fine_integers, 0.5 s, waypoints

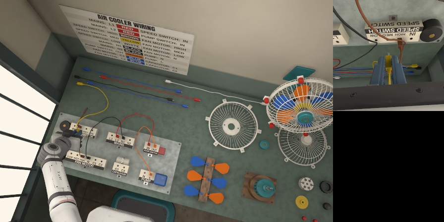R 475 321 119, 55 0 -84, -3 100 -2, 11. Base. Camera 359 -116 1255, 26 6 -96, 24 -97 0
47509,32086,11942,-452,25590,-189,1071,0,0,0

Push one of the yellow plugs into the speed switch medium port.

47687,32045,8218,-183,25681,-80,28,-74,1,0
